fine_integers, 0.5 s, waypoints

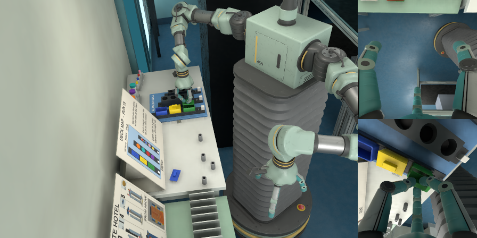R 286 -362 97, 3 7 -100, -84 55 2, 10, tips 0 -12 146, 11 7 147, -12 6 147. L 455 382 270, 0 0 -100, 0 -100 0, 142, tips 0 82 147, 71 -41 147, -71 -41 147. Base. Camera 962 723 1136, -36 -64 -67, -81 57 -11
28591,-36229,9680,-14650,27120,788,956,0,-1177,14574,1137,658,14695,-1186,629,14706,45545,38178,26993,31411,-1,-30,14210,0,8201,14657,7111,-4104,14652,-7108,-4105,14653,0,0,0

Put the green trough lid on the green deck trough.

28561,-36048,9477,-14981,26975,1511,0,0,-750,14381,79,382,14196,-154,285,14195,45533,38167,27002,31407,0,-34,14210,0,8202,14656,7111,-4104,14652,-7110,-4106,14652,1,0,-4
